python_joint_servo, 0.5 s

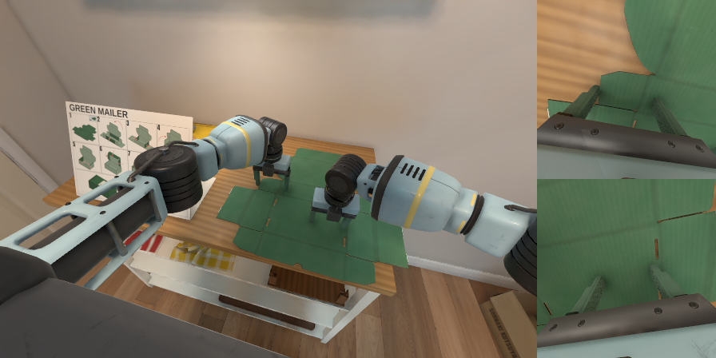R joints 98 16 -95 78 76 -77 64, 545 -55 16, 10 0 -99, 1 -100 0, 80. L joints 97 6 -87 32 84 -80 24, 652 142 14, 0 -3 -100, -3 -100 3, 91. Torso joints 461. Base. Head 15 44. Camera 156 22 532, 70 19 -69, 26 -97 0
right.servo_j([1.714, 0.272, -1.663, 1.359, 1.321, -1.342, 1.114])
right.gripper.move(0.080)
left.servo_j([1.693, 0.099, -1.526, 0.550, 1.466, -1.388, 0.422])
left.gripper.move(0.091)
torso.move(0.461)
base.move(0.000, 0.000, 0.000)
head.move(0.262, 0.769)

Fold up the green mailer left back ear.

right.servo_j([1.694, 0.275, -1.668, 1.350, 1.313, -1.313, 1.113])
left.servo_j([1.748, 0.104, -1.575, 0.586, 1.539, -1.404, 0.445])
left.gripper.move(0.090)
torso.move(0.460)
